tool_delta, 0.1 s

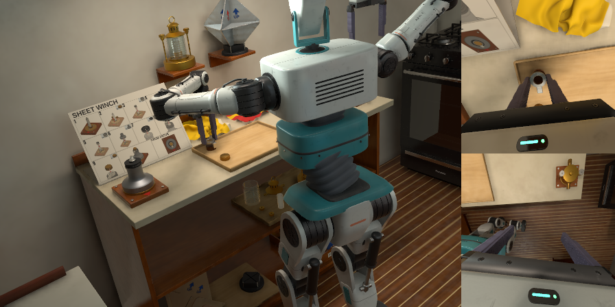R 472 431 1770, 0 100 0, 91 0 41, 128. L -189 746 1696, 0 100 1, 81 0 59, 43. Base. Camera 1648, -6 44 90, 99 13 0

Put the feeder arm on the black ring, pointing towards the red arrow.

R500500500 L495477463500500500490 B500500500
